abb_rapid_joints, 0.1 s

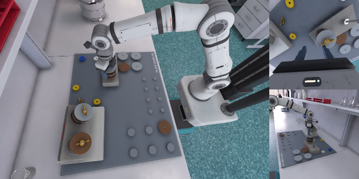R joints 8 33 80 -1 67 21, 656 -90 166, 0 -1 -100, -48 -88 1, 56. Torso joints 472. Base. Camera 618 296 710, -15 -44 -89, -99 13 10
MoveAbsJ [8.4,32.6,80.5,-0.6,66.9,20.5], vmax, fine, tool0;
g_MoveTo 55.7;
Set_torso [472.1];
Set_base [0.0,0.0,0.0];

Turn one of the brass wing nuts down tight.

MoveAbsJ [8.8,36.4,74.1,-0.6,69.6,18.6], vmax, fine, tool0;
g_MoveTo 55.5;
Set_base [0.1,0.0,0.0];
